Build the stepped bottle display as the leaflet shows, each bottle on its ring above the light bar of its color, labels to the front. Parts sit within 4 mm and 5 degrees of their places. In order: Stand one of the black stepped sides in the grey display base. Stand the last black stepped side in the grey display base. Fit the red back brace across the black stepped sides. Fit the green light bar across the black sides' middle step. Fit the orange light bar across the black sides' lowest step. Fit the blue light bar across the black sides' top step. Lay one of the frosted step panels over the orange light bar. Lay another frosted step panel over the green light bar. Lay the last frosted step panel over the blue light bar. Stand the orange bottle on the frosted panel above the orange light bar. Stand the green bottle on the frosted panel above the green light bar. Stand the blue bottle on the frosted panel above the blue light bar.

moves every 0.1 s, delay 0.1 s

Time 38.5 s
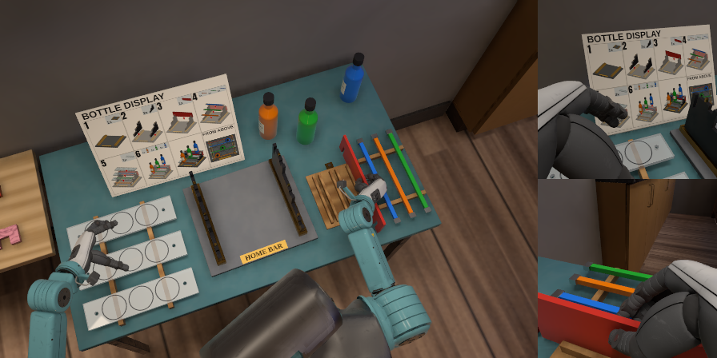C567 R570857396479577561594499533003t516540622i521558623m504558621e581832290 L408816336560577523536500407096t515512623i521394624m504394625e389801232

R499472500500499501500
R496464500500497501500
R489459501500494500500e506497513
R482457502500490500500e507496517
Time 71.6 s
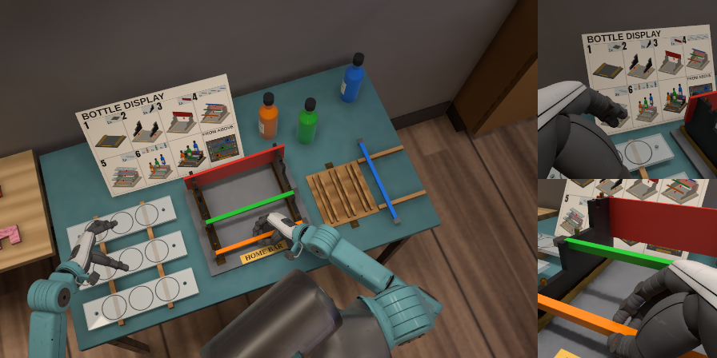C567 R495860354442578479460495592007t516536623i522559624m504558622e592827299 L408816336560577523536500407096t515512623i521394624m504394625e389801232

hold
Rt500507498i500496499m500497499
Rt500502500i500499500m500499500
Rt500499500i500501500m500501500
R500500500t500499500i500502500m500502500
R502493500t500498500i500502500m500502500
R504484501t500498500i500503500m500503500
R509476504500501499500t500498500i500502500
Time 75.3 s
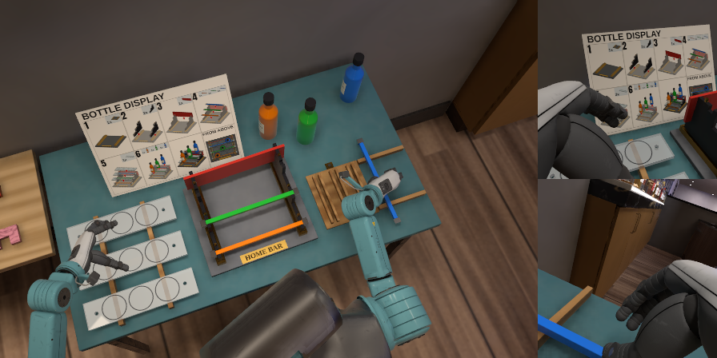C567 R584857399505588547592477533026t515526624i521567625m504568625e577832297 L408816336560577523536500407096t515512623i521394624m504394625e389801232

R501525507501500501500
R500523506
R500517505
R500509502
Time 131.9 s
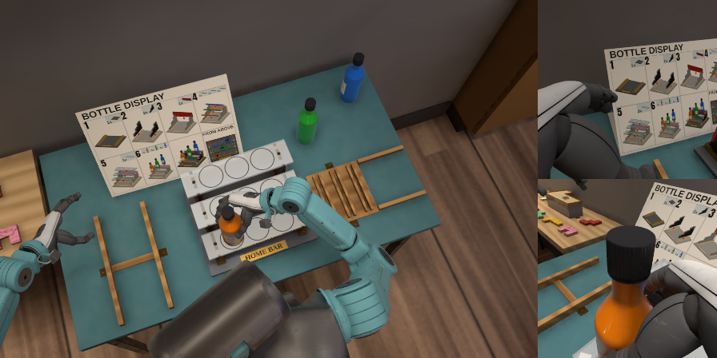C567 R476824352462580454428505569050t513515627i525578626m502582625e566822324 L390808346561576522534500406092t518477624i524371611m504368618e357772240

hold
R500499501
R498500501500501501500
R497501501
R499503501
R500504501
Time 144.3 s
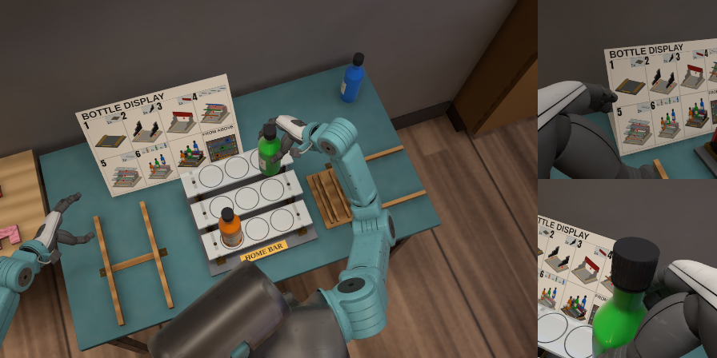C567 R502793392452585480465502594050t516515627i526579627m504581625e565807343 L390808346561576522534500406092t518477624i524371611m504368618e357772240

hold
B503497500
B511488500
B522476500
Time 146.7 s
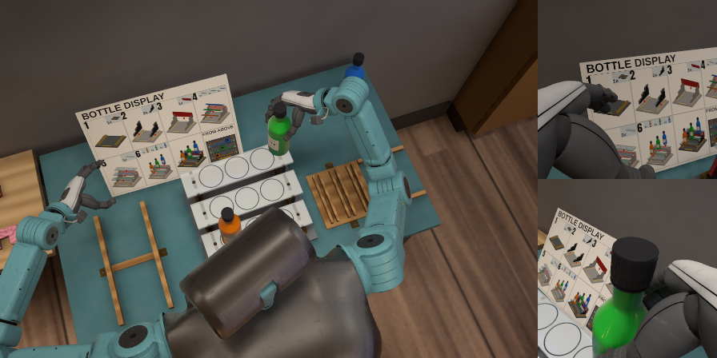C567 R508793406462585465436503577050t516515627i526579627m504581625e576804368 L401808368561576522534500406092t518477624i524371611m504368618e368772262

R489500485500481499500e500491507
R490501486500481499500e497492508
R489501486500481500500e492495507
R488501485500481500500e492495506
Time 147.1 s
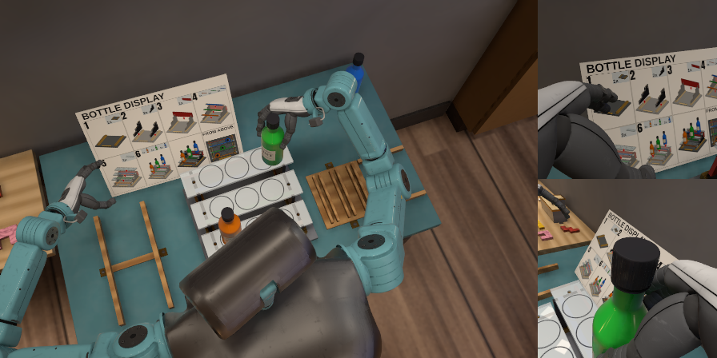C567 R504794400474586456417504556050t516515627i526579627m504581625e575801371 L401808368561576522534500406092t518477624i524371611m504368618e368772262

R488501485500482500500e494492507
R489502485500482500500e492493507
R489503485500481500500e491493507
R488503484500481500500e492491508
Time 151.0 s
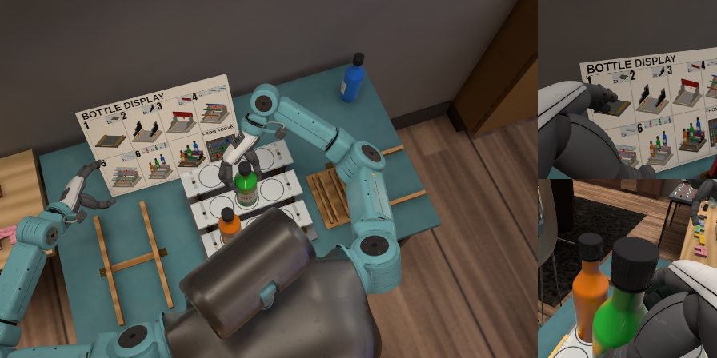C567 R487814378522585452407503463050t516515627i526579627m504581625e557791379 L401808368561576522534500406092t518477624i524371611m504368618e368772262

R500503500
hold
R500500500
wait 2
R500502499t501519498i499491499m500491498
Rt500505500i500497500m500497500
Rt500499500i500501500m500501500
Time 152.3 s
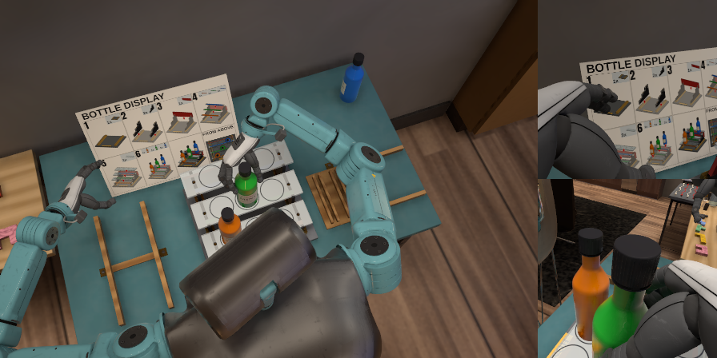C567 R487815378522585452407503463057t516511628i526582627m504584626e557792379 L401808368561576522534500406092t518477624i524371611m504368618e368772262

R495478512t499479496i497513499
R495473516t500486497i497510499
R497471521500504500500t500494498
R501473524500508500500t500499500i498501500
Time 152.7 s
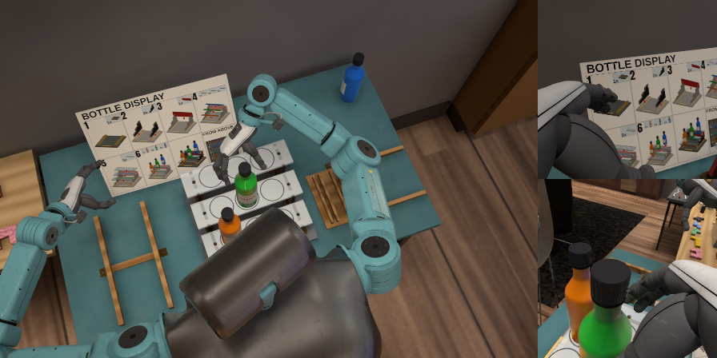C567 R484806384522585452407503463090t515491624i523596626m504596626e551785382 L401808368561576522534500406092t518477624i524371611m504368618e368772262

R513486526499516500500t500502501
R524499526498523500500t500503501
R530508525498527500500t500504501
R530509524498527501500t500504500
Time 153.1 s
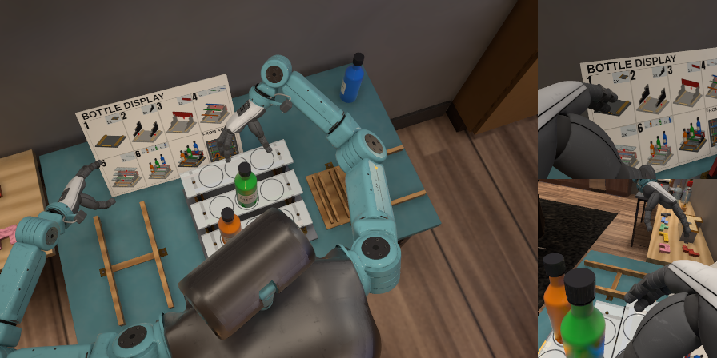C567 R489801394511584447401503484089t515492624i521596626m504597626e558783383 L400808368561576522534500406092t518477624i524371611m504368618e368772262

R529510524499527501500t500504500e545506488
R529510523499527501500
R530510523498527501500
R530510523498527501500
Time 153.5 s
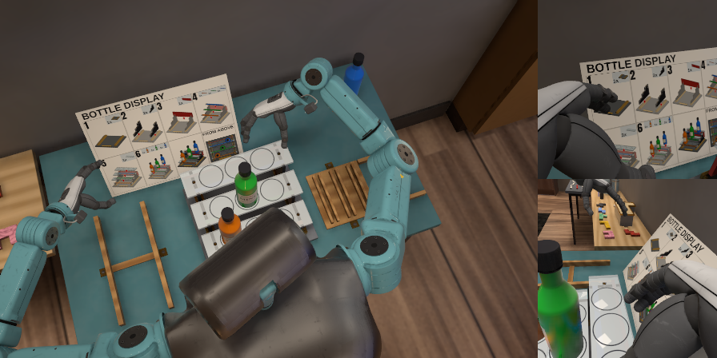C567 R500805404488583445403502524084t516497625i521596626m504597626e577787378 L400808368561576522534500406092t518477624i524371611m504368618e368772262

R529511522498527501500
R529511522499527501500
R529511522499527501500
R529511522499527502500
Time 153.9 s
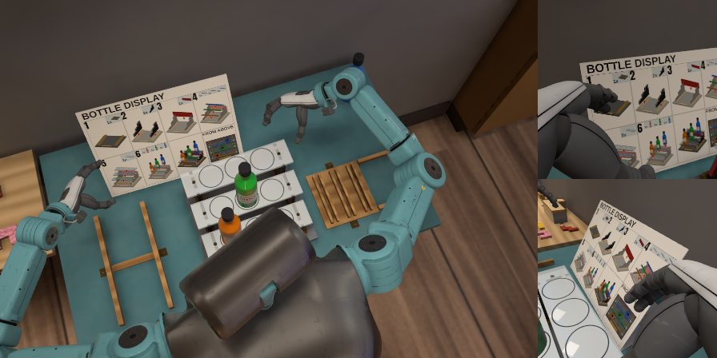C567 R513810415463581454423502564084t516498625i521596626m504597626e595788368 L401808368561576522534500406092t518477624i524371611m504368618e368772262

R529512521499527502500
R529513521499527502500
R528512521500527502500
R528513521500527502500
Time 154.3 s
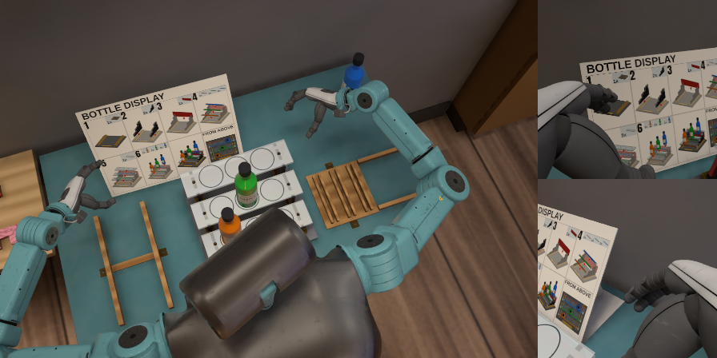C567 R525815425446579471454501589084t516498625i521596626m504597626e606786359 L401808368561576522534500406092t518477624i524371611m504368618e368772262

R528513521500527502500
R528514521500527502500
R527514521500527502500
R527514521500528502500
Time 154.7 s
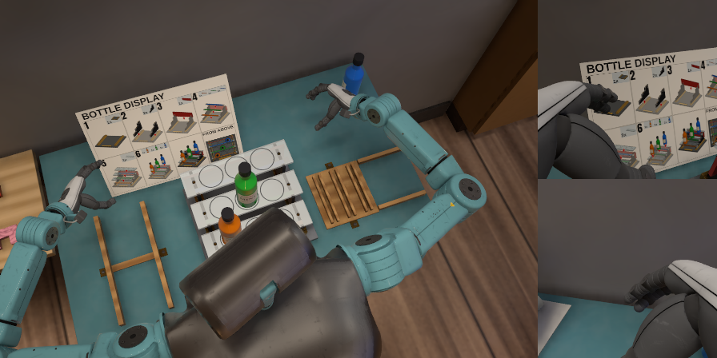C567 R535819434437577492487500599084t516498625i521596626m504597626e611783355 L401808368561576522534500406092t518477624i524371611m504368618e368772262

R526514521500528502500
R526514520501527502500
R525515520501527501500e493518497
R525515520501527501500
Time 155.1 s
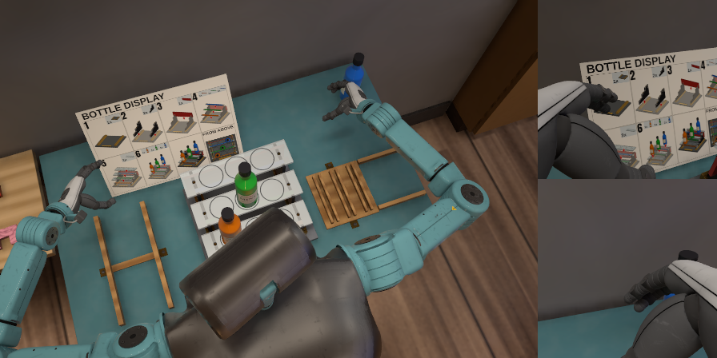C567 R547826445437575521531500595084t516498625i521596626m504597626e611788351 L401808368561576522534500406092t518477624i524371611m504368618e368772262

R524514520501526502500
R523514519501525501500
R521514518501524501500
R520513518501523501500
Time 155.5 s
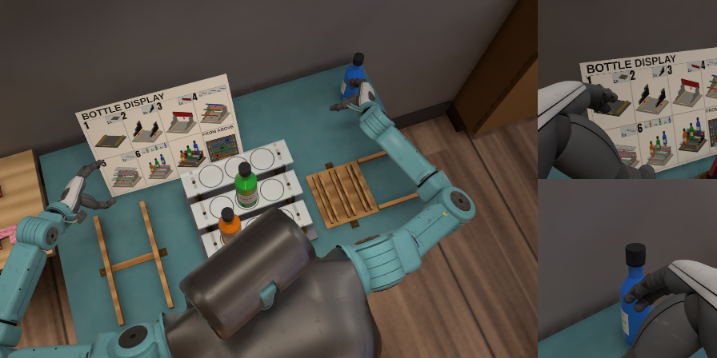C567 R558832454447573543563500578084t516498625i521596626m504597626e604798352 L401808368561576522534500406092t518477624i524371611m504368618e368772262

R519514517501522501500
R519513516501521500500
R518513516502520500500
R516512515502519500500e475510512
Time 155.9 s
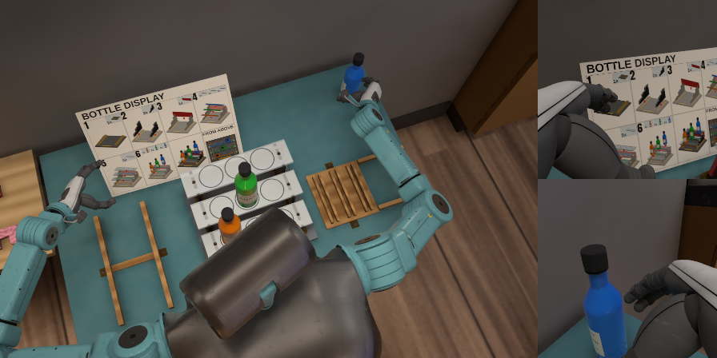C567 R566837461460572557582500557084t516498625i521596626m504597626e596804354 L401808368561576522534500406092t518477624i524371611m504368618e368772262

R513510512501516500500e480505512
R510506509500512500500
R505503505500506500500
hold
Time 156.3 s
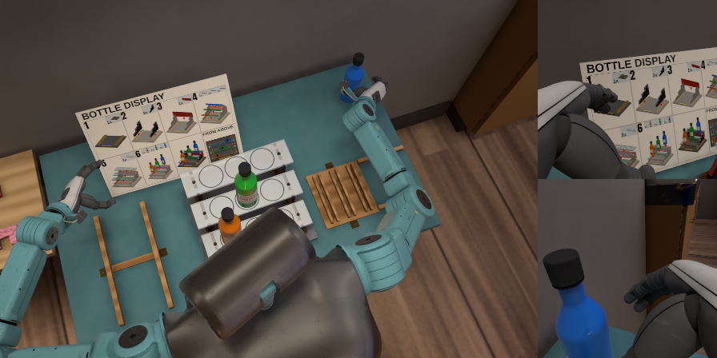C567 R572841467474571566593500537084t516498625i521596626m504597626e588807358 L401808368561576522534500406092t518477624i524371611m504368618e368772262

hold
hold
R498505504
R496509509
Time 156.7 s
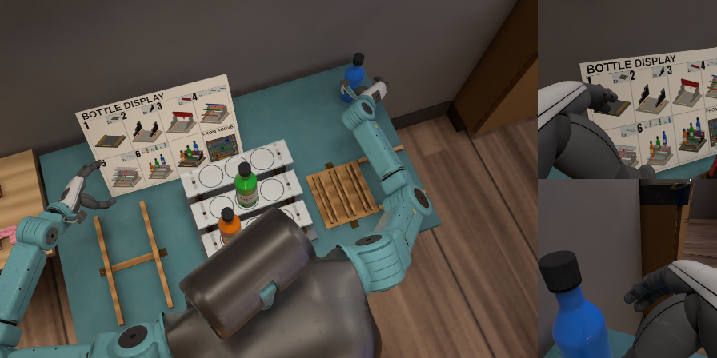C567 R572841468475571566593499536084t516498625i521596626m504597626e586808359 L401808368561576522534500406092t518477624i524371611m504368618e368772262

R495514514500500501500
R494517517
R493519518
R492518518500501500500
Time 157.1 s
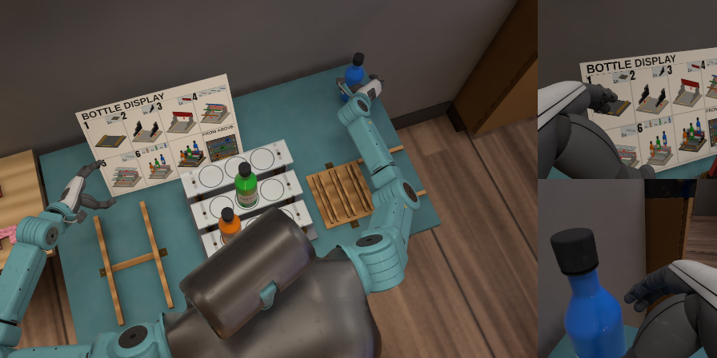C567 R569848475474570566593500536084t516498625i521596626m504597626e577807364 L401808368561576522534500406092t518477624i524371611m504368618e368772262

R493515515
R495510510
R498505505
hold
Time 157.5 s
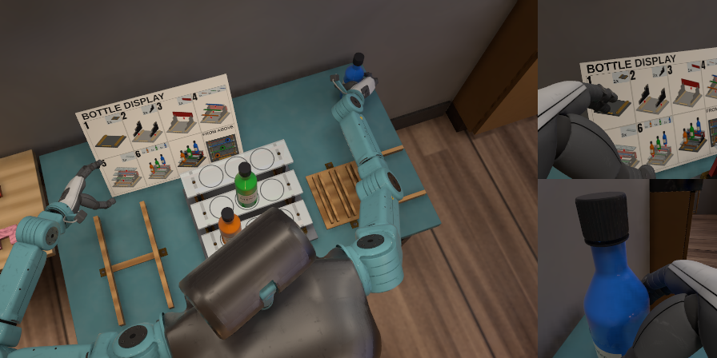C567 R567853479475571566594501535084t516498625i521596626m504597626e570805368 L400808368561576522534500406092t518477624i524371611m504368618e368772262

hold
hold
Rt501512500i500491501m500486500
Rt503524501i501485501m500488500
Rt502524501i503485501m499488500
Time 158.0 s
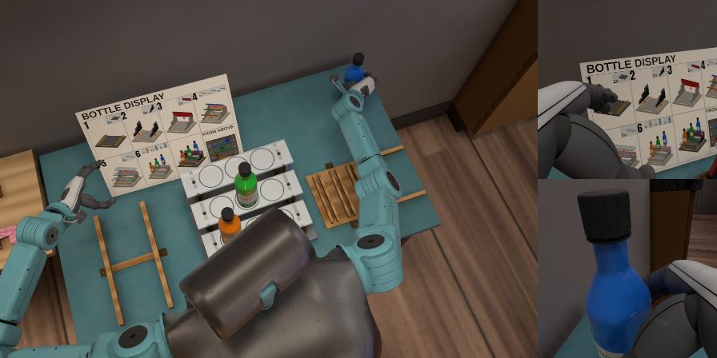C567 R567853480475570566594500535065t517507625i521589627m504587626e569805369 L401808368561576522534500406092t518477624i524371611m504368618e368772262

Rt502525499i502485500m500486498
Rt502525497i501485499m500486497
Rt501524497i500485499m501486497
Rt499524497i500485499m501486497
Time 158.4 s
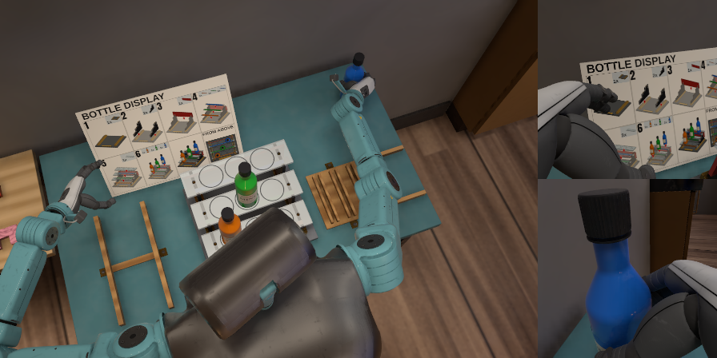C567 R567853480475570566594500535050t518517626i524580627m503582625e569805369 L401808368561576522534500406092t518477624i524371611m504368618e368772262

Rt497525496i500485498m501486497
R500500500t497526496
hold
hold
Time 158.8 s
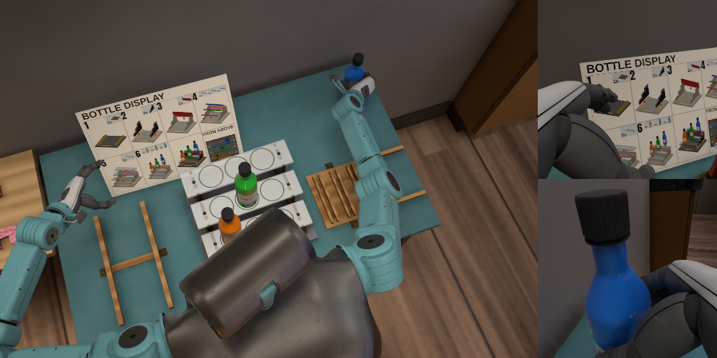C567 R567853480475570566594501535049t517516627i526579627m504582625e569805369 L401808368561576522534500406092t518477624i524371611m504368618e368772262

R500493500
R499484499500499500500
R498471498501497500500
R495460495501495500500
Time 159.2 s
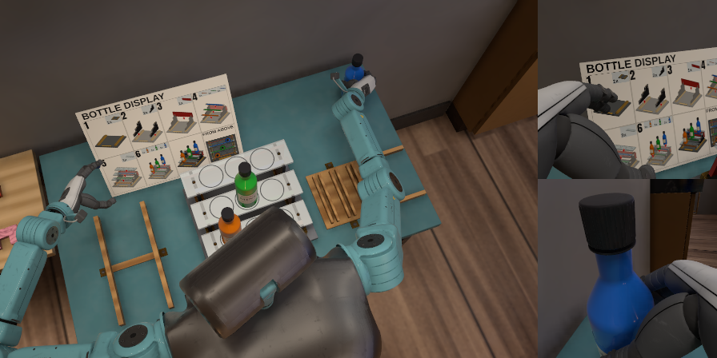C567 R567849479474571566593501536049t513516627i526578627m503582625e571805368 L401808368561576522534500406092t518477624i524371611m504368618e368772262

R490454488500490500500e531495490
R485452482500485500500e537492488
R482453478500482500500e537490488
R481455478499481501500e533487490
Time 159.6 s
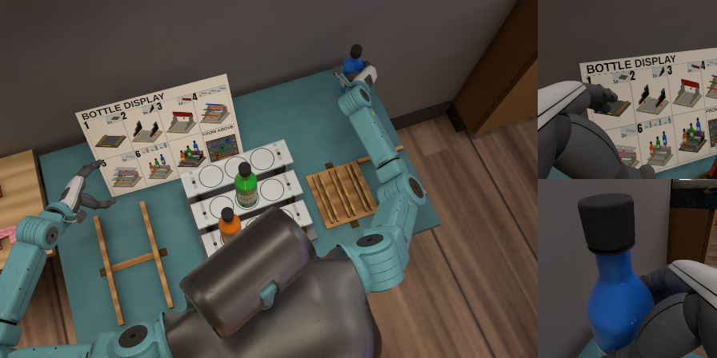C567 R562831473464571561586500550049t513516627i526578627m503582625e583804364 L401808368561576522534500406092t518477624i524371611m504368618e368772262

R481458479499480501500e529484492
R481461479500480500500e526482493
R481466479500481500500e524482494
R481470479500481501500
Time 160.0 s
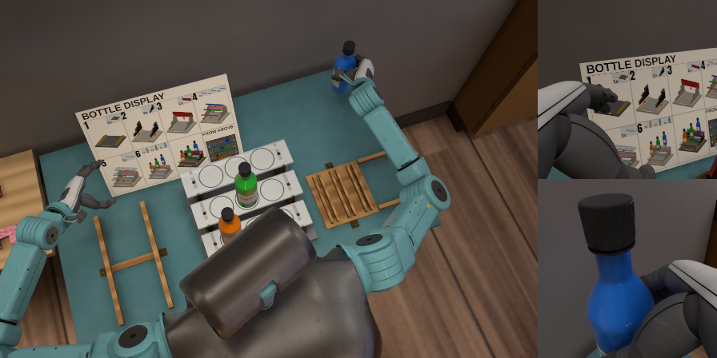C567 R553815464449571548569501572049t513516627i526578627m503582625e595798361 L401808368561576522534500406092t518477624i524371611m504368618e368772262

R481475479499481501500
R481477479500481501500
R481481479500481500500
R481485480500481500500
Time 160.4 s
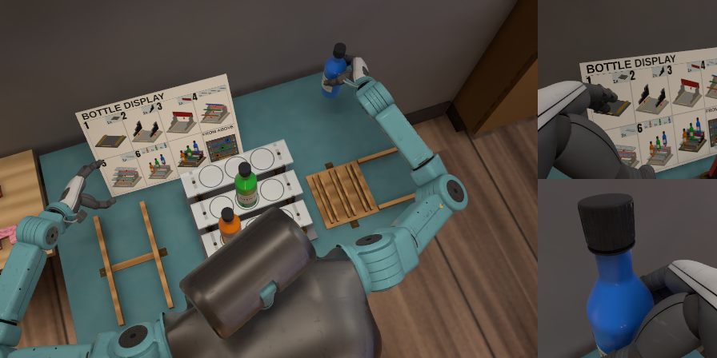C567 R545806454437571532547502588049t513516627i526578627m503582625e603792359 L401808368561576522534500406092t518477624i524371611m504368618e368772262

R481488481499481501500
R481490480499481501500
R481492480500481500500
R480495480500482500500
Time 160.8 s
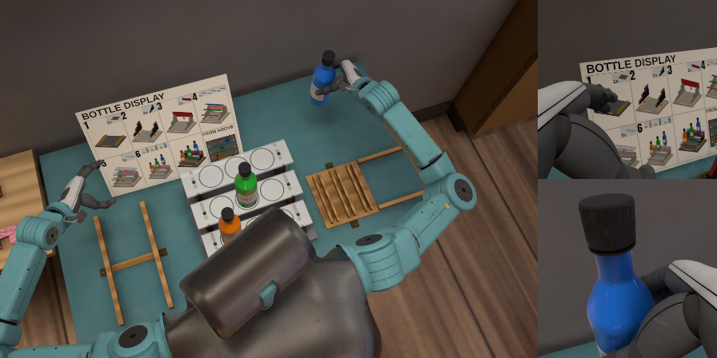C567 R535801444431571510517503599049t513516627i526578627m503582625e607787358 L401808368561576522534500406092t518477624i524371611m504368618e368772262

R480498480500482500500
R479499479499481500500
R479500479499481500500
R480500480500481500500
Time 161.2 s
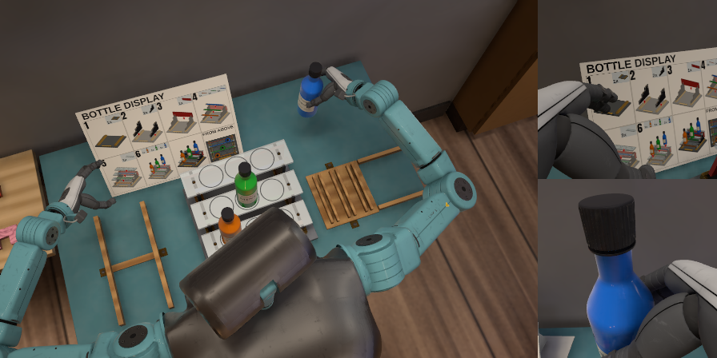C567 R526801434431571490490504599049t513516627i526578627m503582625e606787359 L401808368561576522534500406092t518477624i524371611m504368618e368772262

R480501480500481500500
R479501480499482500500
R479501480499482500500
R479501480500481500500
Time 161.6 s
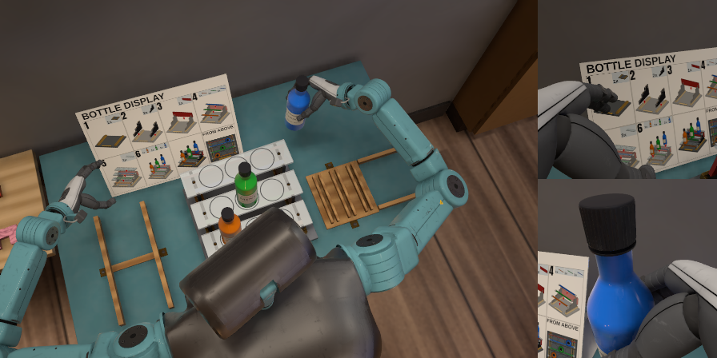C567 R519802426435571474466504594049t513516627i526578627m503582625e603789361 L401808368561576522534500406092t518477624i524371611m504368618e368772262

R479501479500481500500
R478499479500482499500
R478497480500482499500
R478496480499481500500
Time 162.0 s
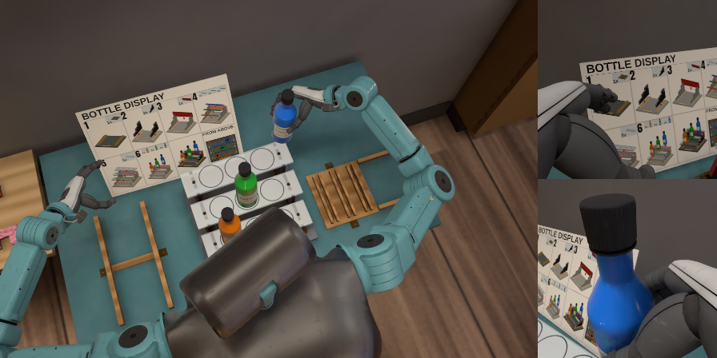C567 R510803416445572457442504581049t513516627i526578627m503582625e596792365 L401808368561576522534500406092t518477624i524371611m504368618e368772262

R479495479500481500500
R479496479500482500500
R480499481500484500500
R483504484500486499500
